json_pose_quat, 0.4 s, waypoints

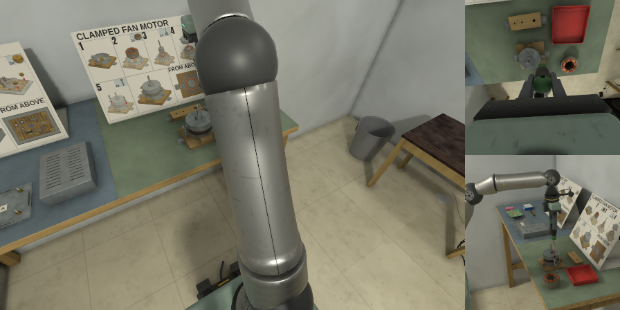R 572 -129 240, 0 0 -100, -3 -100 0, 32. Base. Camera 2 112 539, 59 -33 -74, -48 -87 0
{"arm": {"position": [0.572, -0.129, 0.240], "rotation": [0.000, -1.000, 0.014, 0.000], "gripper": 0.032}, "base": [0.000, 0.000, 0.000]}

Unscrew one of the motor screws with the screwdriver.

{"arm": {"position": [0.572, -0.129, 0.229], "rotation": [0.001, -0.990, -0.143, 0.000], "gripper": 0.024}}
